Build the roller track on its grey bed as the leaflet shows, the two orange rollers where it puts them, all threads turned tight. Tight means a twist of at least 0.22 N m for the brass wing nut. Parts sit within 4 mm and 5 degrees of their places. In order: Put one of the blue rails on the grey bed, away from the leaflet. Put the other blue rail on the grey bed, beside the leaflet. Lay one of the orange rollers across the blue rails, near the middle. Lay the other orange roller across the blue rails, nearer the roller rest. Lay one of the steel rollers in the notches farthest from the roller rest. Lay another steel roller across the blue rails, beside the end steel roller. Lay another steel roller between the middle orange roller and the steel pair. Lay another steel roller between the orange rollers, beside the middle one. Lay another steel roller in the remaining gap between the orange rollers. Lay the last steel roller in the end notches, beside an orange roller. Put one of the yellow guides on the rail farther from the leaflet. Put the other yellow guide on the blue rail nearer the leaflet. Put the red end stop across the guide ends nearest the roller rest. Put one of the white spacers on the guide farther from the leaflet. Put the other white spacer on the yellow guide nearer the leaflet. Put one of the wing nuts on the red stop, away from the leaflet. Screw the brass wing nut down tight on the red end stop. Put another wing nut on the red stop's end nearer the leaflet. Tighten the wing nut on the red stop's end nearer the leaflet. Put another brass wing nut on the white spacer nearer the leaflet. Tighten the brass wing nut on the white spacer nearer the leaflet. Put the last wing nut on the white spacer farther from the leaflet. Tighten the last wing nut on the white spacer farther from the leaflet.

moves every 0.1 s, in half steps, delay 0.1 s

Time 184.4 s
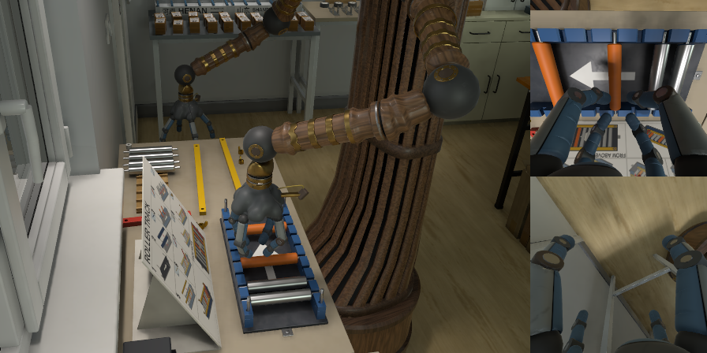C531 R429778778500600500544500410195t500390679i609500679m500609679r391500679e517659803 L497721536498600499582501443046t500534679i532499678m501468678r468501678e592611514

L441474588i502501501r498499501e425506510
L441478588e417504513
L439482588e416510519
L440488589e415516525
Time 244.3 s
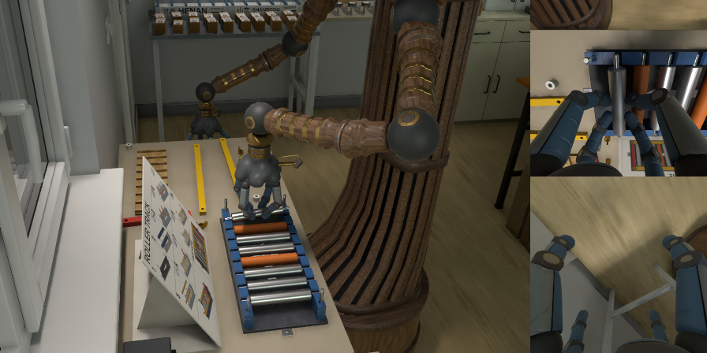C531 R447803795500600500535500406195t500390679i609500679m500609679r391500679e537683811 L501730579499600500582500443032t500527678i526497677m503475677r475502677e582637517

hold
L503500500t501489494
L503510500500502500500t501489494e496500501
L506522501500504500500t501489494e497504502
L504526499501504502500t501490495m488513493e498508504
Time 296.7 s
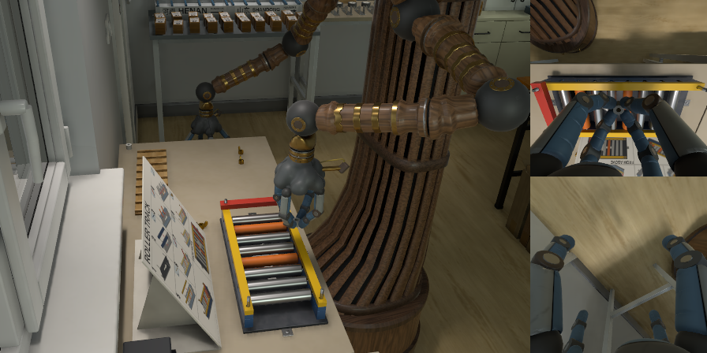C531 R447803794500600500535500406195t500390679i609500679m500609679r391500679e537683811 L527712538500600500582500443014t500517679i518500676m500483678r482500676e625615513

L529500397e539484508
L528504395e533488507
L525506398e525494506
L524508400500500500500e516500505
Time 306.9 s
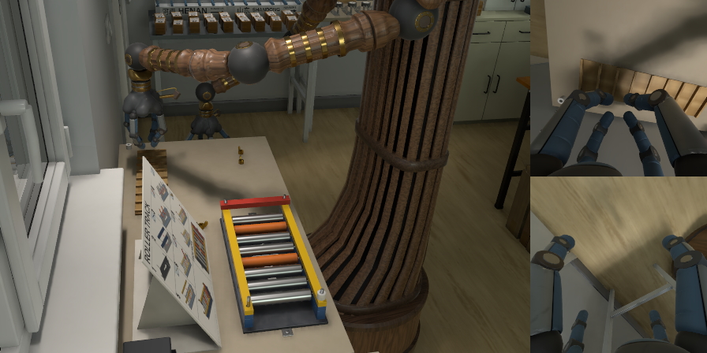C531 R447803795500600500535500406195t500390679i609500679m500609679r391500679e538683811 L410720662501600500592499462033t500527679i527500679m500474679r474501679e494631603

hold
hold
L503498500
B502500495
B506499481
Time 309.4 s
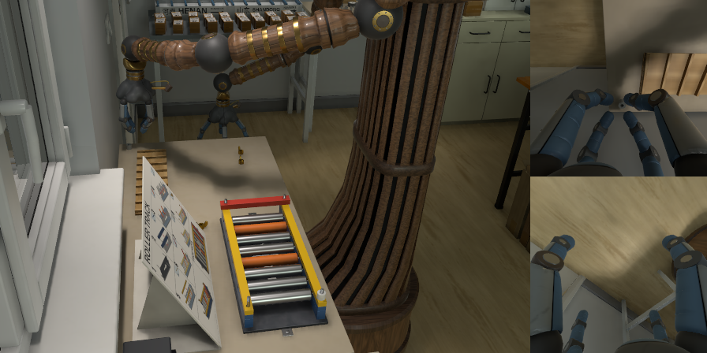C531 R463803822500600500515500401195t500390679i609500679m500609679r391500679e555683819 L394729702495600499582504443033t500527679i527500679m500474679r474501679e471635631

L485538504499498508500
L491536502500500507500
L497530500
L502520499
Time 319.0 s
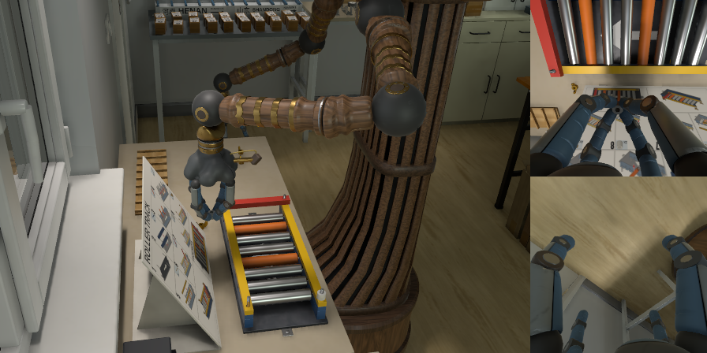C531 R463802822500600500515500401195t500390679i609500679m500609679r391500679e555683819 L473708541500600501582501443014t500515680i518500679m501482680r484500678e572619510

L543510401
L544512403e548494501
L544512403e541492501
L543512401e537494502
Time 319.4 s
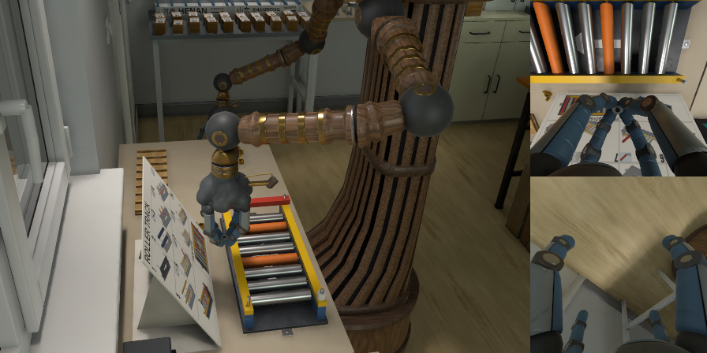C531 R463803822500600500515500401195t500390679i609500679m500609679r391500679e555683819 L483711520500600501582500443014t500515680i518500679m501482680r484500678e585619510

L544512403
L539512412
L534512423
L528510441
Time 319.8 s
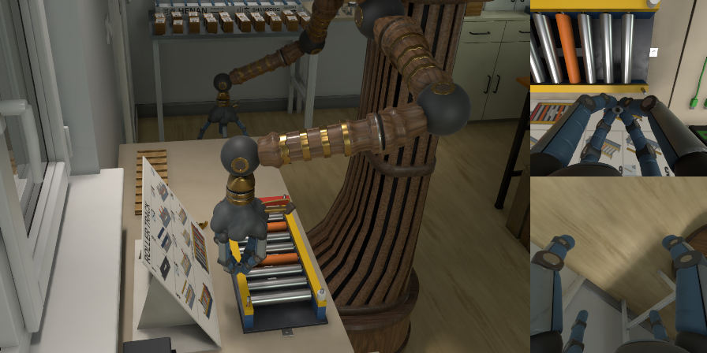C531 R463802822500600500515500401195t500390679i609500679m500609679r391500679e555683819 L492714499500600501582501443014t500515680i518500679m501482680r484500678e593619511

L521508456i491499495m500512494r506501497
L516508468e500498500
L513510475
L509508485
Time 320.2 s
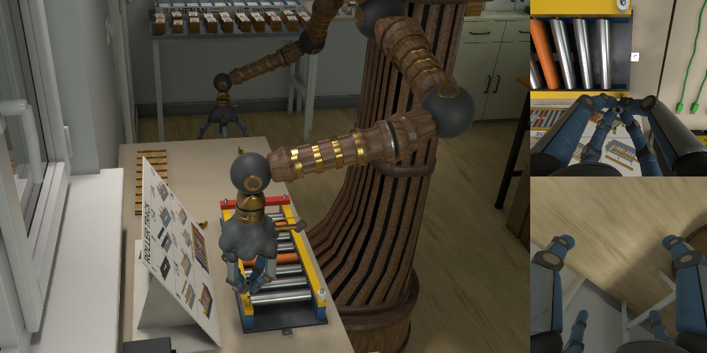C531 R463802822500600500515500401195t500390679i609500679m500609679r391500679e555683819 L497717488500600501582501443013t500515680i517500679m500482680r484500679e595620512

L505506496
L501502502
hold
L500500503
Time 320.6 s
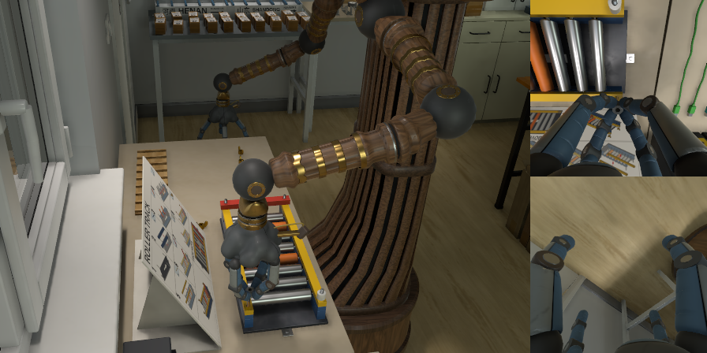C531 R463802822500600500515500401195t500390679i609500679m500609679r391500679e554683819 L498718486500600500582500443013t500515680i517500679m500482680r484500679e595621512

hold
hold
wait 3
L501496504
hold
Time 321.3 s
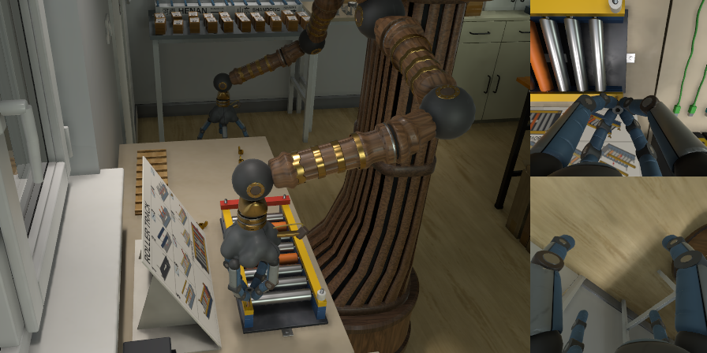C531 R463802822500600500515500401195t500390679i609500679m500609679r391500679e555683819 L497719486500600500582500443013t500515680i517500679m500482680r484500679e595621512

hold
hold
L501500502
L500502503
L498504504
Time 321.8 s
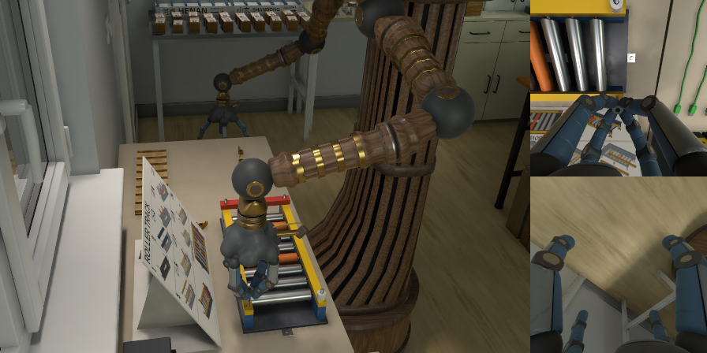C531 R463802822500600500515500401195t500390679i609500679m500609679r391500679e555683819 L497719486500600500582500443013t500515680i517500679m500482680r484500679e595621512

hold
L500504503
L501506502
L501510502
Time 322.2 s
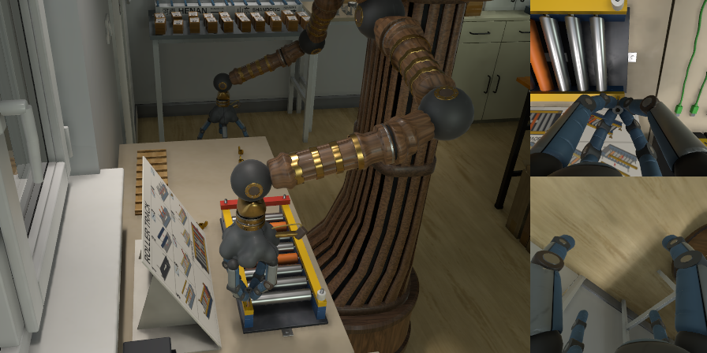C531 R463802822500600500515500401195t500390679i609500679m500609679r391500679e555683819 L497720487500600500582500443013t500515680i517500679m500482680r484500679e594622512

L503510500
L501510502
L501508502
L501506502
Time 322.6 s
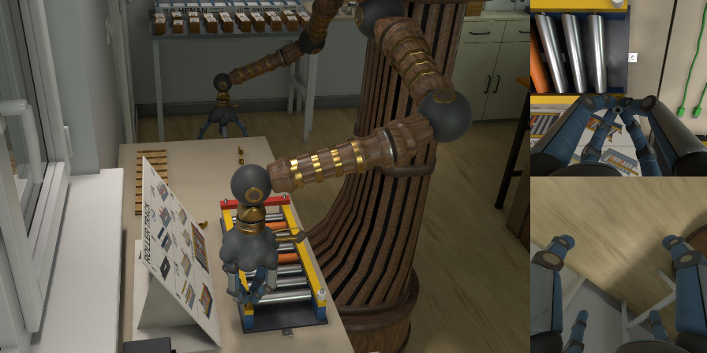C531 R463802822500600500515500401195t500390679i609500679m500609679r391500679e555683819 L497722487500600500582500443013t500515680i517500679m500482680r484500679e594623512

L502502499
L502500499
L500500500
L500502503
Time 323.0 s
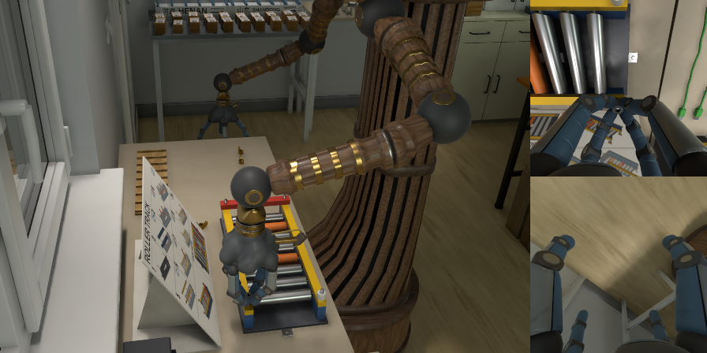C531 R463803822500600500515500401195t500390679i609500679m500609679r391500679e554683819 L497723487500600500582500443013t500515680i518500679m500482680r484500679e594624512

L501500504
L504500505
L504500502
L504500499
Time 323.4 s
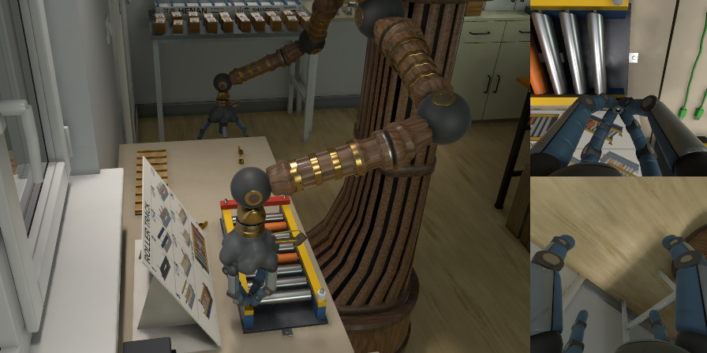C531 R463802822500600500515500401195t500390679i609500679m500609679r391500679e554683819 L497724487500600500582500443013t500515680i518500679m500482680r484500679e594624512

L502498499
L500498500
hold
L501502502
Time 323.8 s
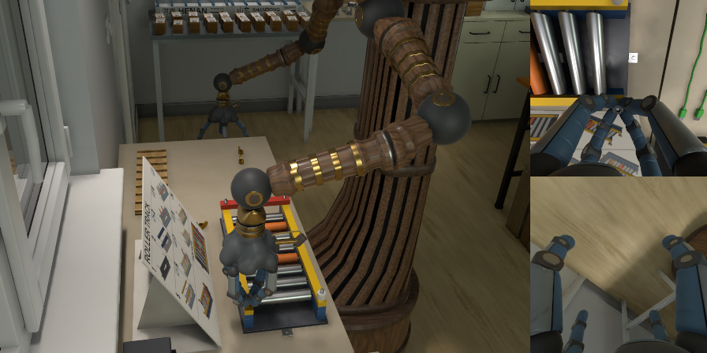C531 R463802822500600500515500401195t500390679i609500679m500609679r391500679e555683819 L497724487500600500582500443013t500515680i518500679m500482680r484500679e594624512

L501506502t501494497m500512493r506499497
L501510502
L501510502
L501510502
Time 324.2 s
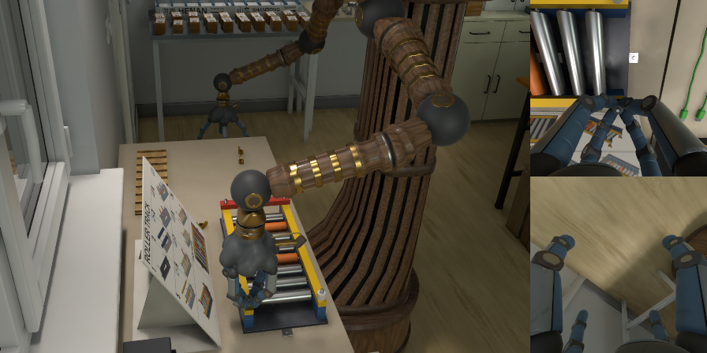C531 R463802822500600500515500401195t500390679i609500679m500609679r391500679e554683819 L497726487500600500582500443013t500516680i518500679m500482680r484500679e593625512

L501508502
L501506502e493498498
hold
hold
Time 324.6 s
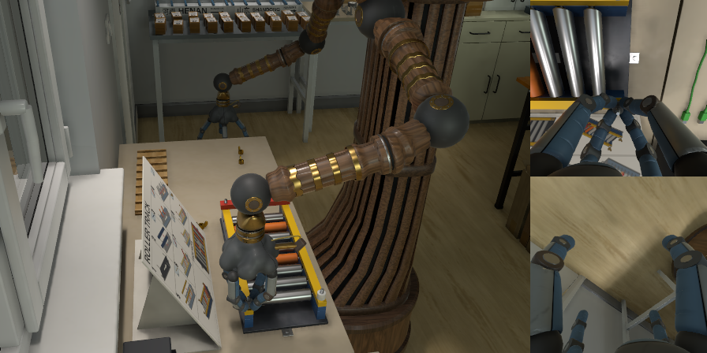C531 R463803822500600500515500401195t500390679i609500679m500609679r391500679e555683819 L497727487500600500582500443013t500515680i517500679m500482679r484500679e593626512

hold
Lt501495497i493500497m500509495r505500497
L501500502t500498499i497500499m500504498r502500499
Lt500501500i501500500m500499500r499500500
Lt500501500i501500500m500499500r499500500
L501498502t500502500i502500500m500498500r498500500
Lt500502500i502500500m500498500r497500500
L501496502t500506500i505500500m500495500r495500500
L502490503t500509499i508500499m500492499r492500500
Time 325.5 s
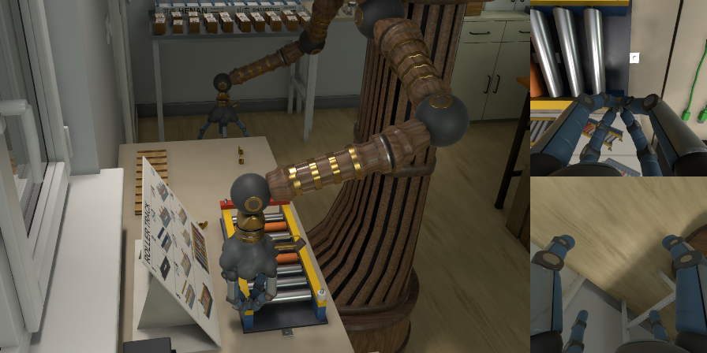C531 R463803822500600500515500401195t500390679i609500679m500609679r391500679e555683819 L497727487500600500582500443018t500518680i520500679m500480679r481500679e593626512

L501474512t500507499i506500500m500494500r494500500
L500458526i503500500m500497500
L500446553500502500500
L497444578500504500500e510470497
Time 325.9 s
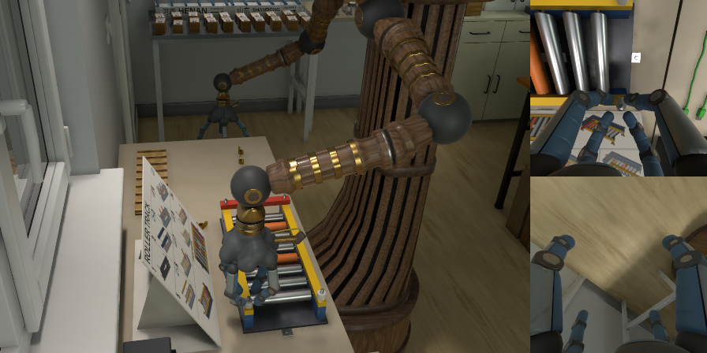C531 R463802822500600500515500401195t500390679i609500679m500609679r391500679e555683819 L496722489500600500582500443033t500526679i526500679m500474679r475500678e594623512

L494454598500506500500e505472496
L496470606502506499500e499488498
L495486612e494502499
L495494612502504499500e486504498
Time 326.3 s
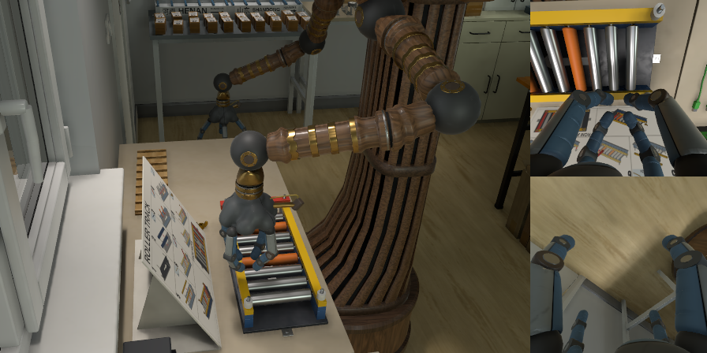C531 R463803822500600500515500401195t500390679i609500679m500609679r391500679e555683819 L495713509500600500580500440033t500527679i526500679m500474679r474500679e597618512

L497502614502506499500e480508497
L495506612503506500500e476514498
L494508613503506500500
L495508612500506500500
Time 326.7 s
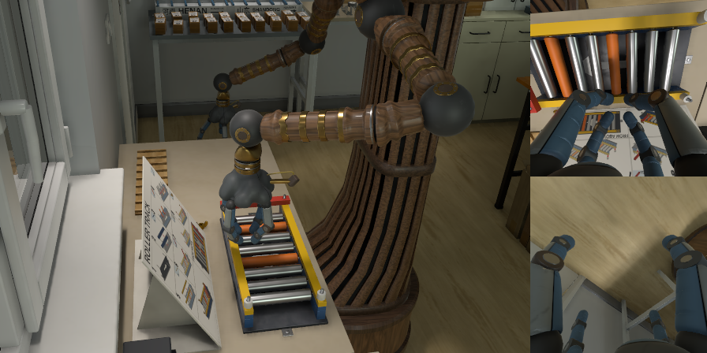C531 R463803822500600500515500401195t500390679i609500679m500609679r391500679e555683819 L494713533500600500578500438033t500527679i526500679m500474679r474500679e593620511

L495508612500506500500
L497510611502506499500
L494508610503506500500e440526504
L494508610
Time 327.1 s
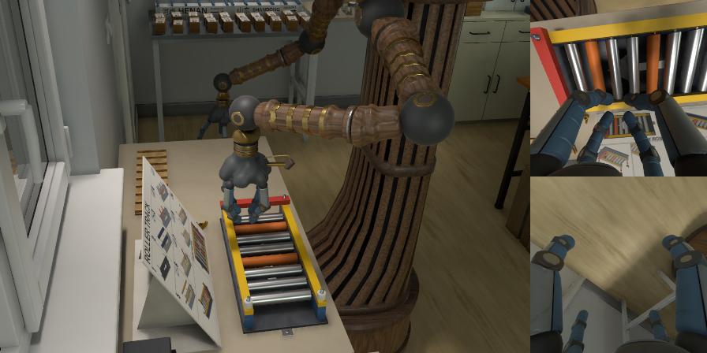C531 R463803822500600500515500401195t500390679i609500679m500609679r391500679e555683819 L493715558500600499575499434033t500527679i526500679m500474679r474500679e584626511

L497508611502504499500
L497508611500506500500
L495508612500506500500
L494510610501506502500
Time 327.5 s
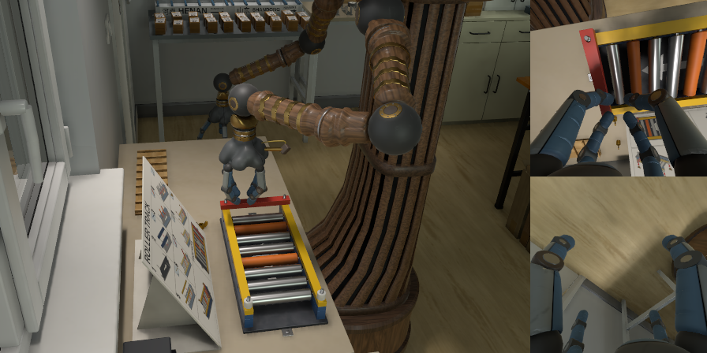C531 R463803822500600500515500401195t500390679i609500679m500609679r391500679e555683819 L491717582500600500573500432033t500527679i526500679m500474679r474500679e568633513

L496510609503506500500
L497508611502506499500e404542539
L497508611500506500500e397538546
L497508611500506500500
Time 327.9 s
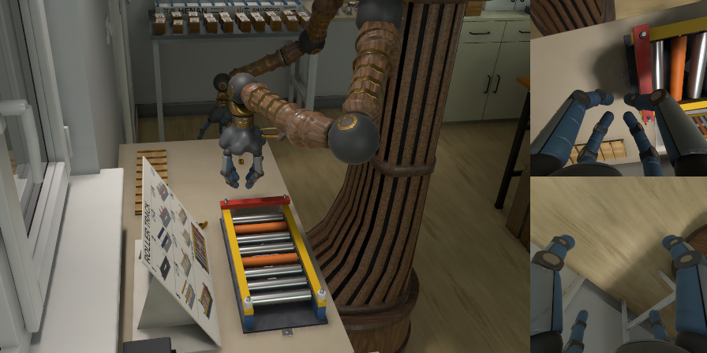C531 R463803822500600500515500401195t500390679i609500679m500609679r391500679e555683819 L490719606500600500570500429033t500527679i526500679m500474679r474500679e548642520

L497508611501506502500
L496508609501506502500
L496508609
L496508609503504500500
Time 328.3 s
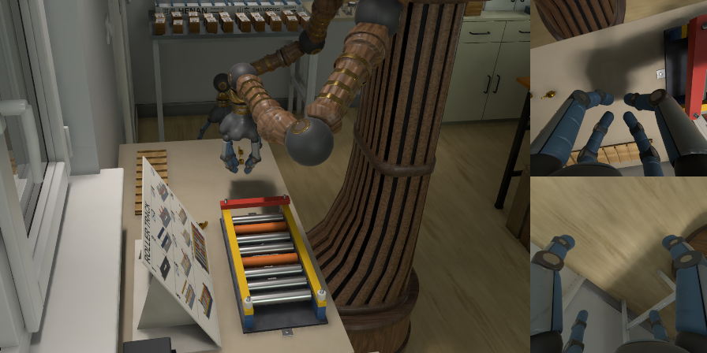C531 R463803822500600500515500401195t500390679i609500679m500609679r391500679e555683819 L488721630500600499567499426033t500527679i526500679m500474679r474500679e527652534

L496510609503506500500e419532588
L496508609501506502500
L497508608501506502500
L497508608501506502500
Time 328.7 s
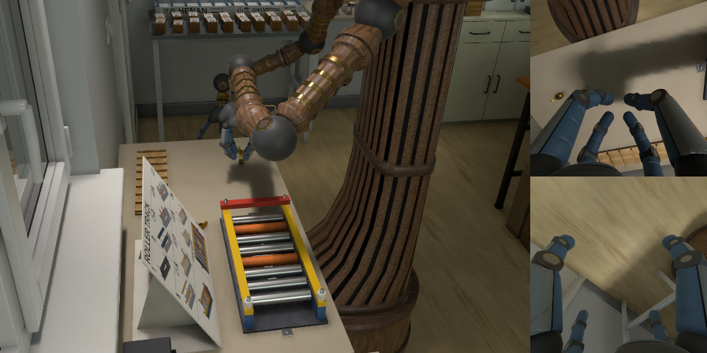C531 R463803822500600500515500401195t500390679i609500679m500609679r391500679e555683819 L487724658500600499564499423033t500527679i526500679m500474679r474500679e505661559

L497510608501506502500
L496510609e448516603
L496508609501504502500e454510604
L496508609503506500500e459508605
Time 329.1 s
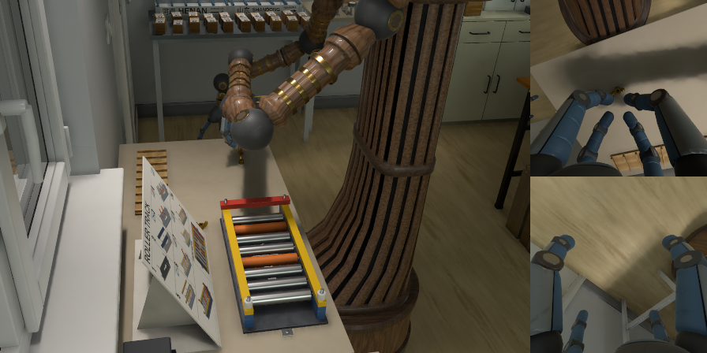C531 R463803822500600500515500401195t500390679i609500679m500609679r391500679e555683819 L486726679500600499561499421033t500527679i526500679m500474679r474500679e495665576

L497510608e466506604
L497510608502502503500e472504602
L496510604502502503500e477500601
L496510596e484498593
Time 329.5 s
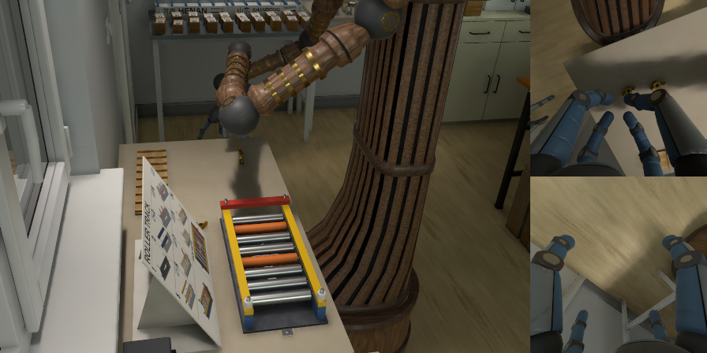C531 R463803822500600500515500401195t500390679i609500679m500609679r391500679e555683819 L485728703501600499559499419033t500527679i526500679m500474679r474500679e487666600

L497508575503502500500e489496571
L499504551
L498500524
hold
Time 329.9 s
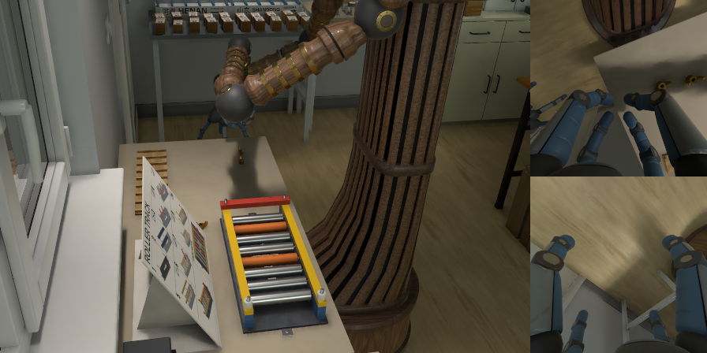C531 R463803822500600500515500401195t500390679i609500679m500609679r391500679e555683819 L484730720501600499558498419033t500527679i526500679m500474679r474500679e485665617

hold
L502500496501502502500
hold
L502498499
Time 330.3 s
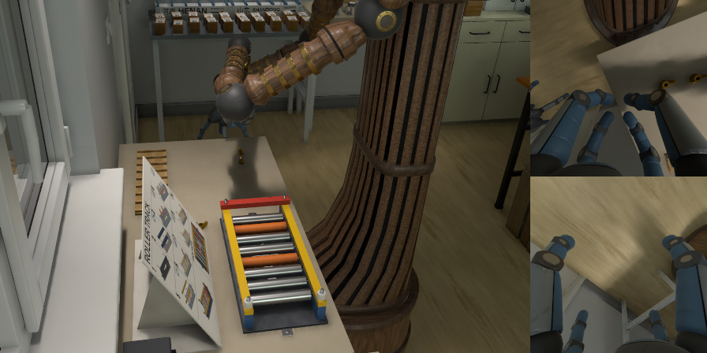C531 R463803822500600500515500401195t500390679i609500679m500609679r391500679e555683819 L484730721500600500558500418033t500527679i526500679m500474679r474500679e485665617

B499500508
B496500523
B494500539
B492501552
